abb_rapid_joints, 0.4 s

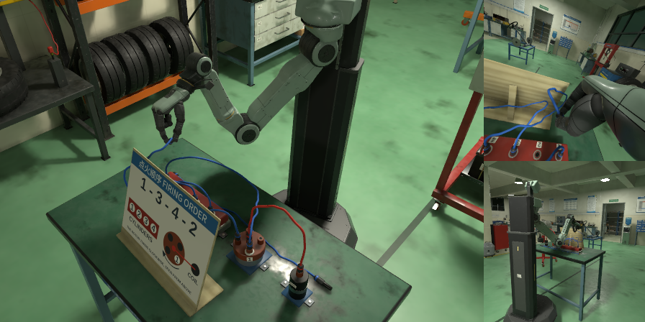R joints 43 39 120 23 -109 13, 590 -324 1100, 33 16 -93, 81 -55 20, 2, tips 22 42 149, 21 71 151, 8 54 76, -14 52 67. Torso joints 553. Base. Camera 1470 389 1920, -68 -35 -64, -45 90 -1
MoveAbsJ [43.5,39.4,119.5,23.0,-109.4,13.1], vmax, fine, tool0;
g_MoveTo 1.7;
Set_thumb [22.1,41.6,148.8];
Set_index [21.3,70.8,150.6];
Set_middle [8.2,54.2,75.8];
Set_ring [-13.6,51.9,67.0];
Set_torso [553.3];
Set_base [0.0,0.0,0.0];

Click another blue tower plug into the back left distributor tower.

MoveAbsJ [39.9,31.5,122.1,31.9,-98.8,24.3], vmax, fine, tool0;
g_MoveTo 0.0;
Set_thumb [26.4,72.4,136.4];
Set_index [26.8,40.9,137.6];
Set_middle [8.2,54.2,75.9];
Set_ring [-13.6,51.9,66.9];
